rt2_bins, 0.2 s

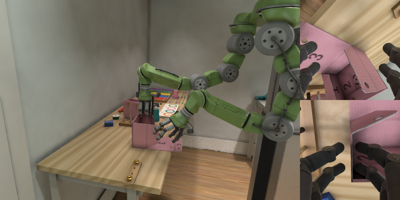R 587 -92 125, -1 0 -100, 1 100 0, 15, tips 18 -16 146, 18 16 147, -18 15 146, -18 -16 146. L 452 91 82, 59 -5 -81, 61 68 40, 97, tips 19 57 147, 18 -57 147, -18 -57 147, -18 57 147. Base. Camera 403 958 487, 14 -96 -25, -99 -15 2

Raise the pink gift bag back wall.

0 130 127 128 128 128 128 224 128 128 128 128 128 128 128 128 128 128 128 128 128 128 128 128 128 128 57 128 128 128 128 128 128 128 128 128 128 128 128 128 128 128
